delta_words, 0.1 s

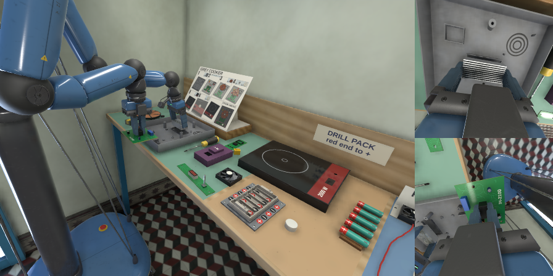R -242 324 709, 0 100 0, -76 0 -65, 17. L -120 381 978, 15 98 14, 65 1 -76, 90. Base. Camera 1295, 3 43 90, 100 -7 0

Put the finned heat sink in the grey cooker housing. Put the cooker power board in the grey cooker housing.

R right 0 close 6 L down 14 away 1 tipaway 0 close 5 B500500500
